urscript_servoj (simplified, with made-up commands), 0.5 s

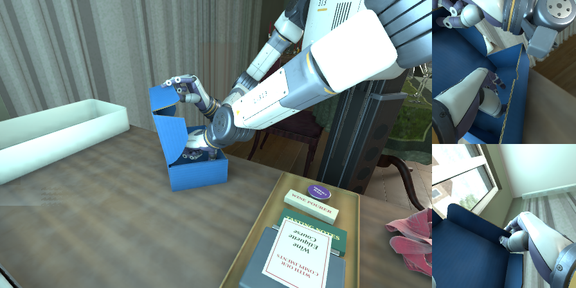R joints 25 23 -61 92 -107 -59 125, 588 -37 943, 98 18 4, -4 0 100, 0, tips 16 48 122, 16 60 125, 6 45 63, -10 43 56, -22 41 51. L joints 87 33 -128 96 61 -2 31, 510 40 753, -1 -23 -97, -52 83 -19, 24, tips 15 -20 124, 15 -74 125, 6 -43 74, -10 -40 66, -21 -39 60. Torso joints 654. Camera 632 576 1099, -26 -84 -47, -96 29 2
right: servoj([0.4449, 0.4030, -1.0672, 1.6095, -1.8719, -1.0376, 2.1771])
right: rq_move(255)
right: set_thumb([0.016, 0.048, 0.122])
right: set_index([0.016, 0.060, 0.125])
right: set_middle([0.006, 0.045, 0.063])
right: set_ring([-0.010, 0.043, 0.056])
right: set_little([-0.022, 0.041, 0.051])
left: servoj([1.5102, 0.5798, -2.2403, 1.6815, 1.0569, -0.0354, 0.5482])
left: rq_move(192)
left: set_thumb([0.015, -0.020, 0.124])
left: set_index([0.015, -0.074, 0.125])
left: set_middle([0.006, -0.043, 0.074])
left: set_ring([-0.010, -0.040, 0.066])
left: set_little([-0.021, -0.039, 0.060])
set_torso([0.654])

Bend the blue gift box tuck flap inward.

right: servoj([0.4542, 0.3939, -1.0707, 1.5754, -1.8851, -1.0490, 2.1988])
right: rq_move(225)
right: set_thumb([0.016, 0.029, 0.124])
right: set_index([0.015, 0.072, 0.125])
right: set_middle([0.006, 0.044, 0.067])
right: set_ring([-0.010, 0.041, 0.060])
right: set_little([-0.022, 0.041, 0.054])
left: servoj([1.4704, 0.5711, -2.2422, 1.6444, 1.0483, 0.0002, 0.5399])
left: rq_move(176)
left: set_thumb([0.015, -0.015, 0.125])
left: set_middle([0.006, -0.044, 0.074])
left: set_ring([-0.010, -0.040, 0.065])
set_torso([0.652])
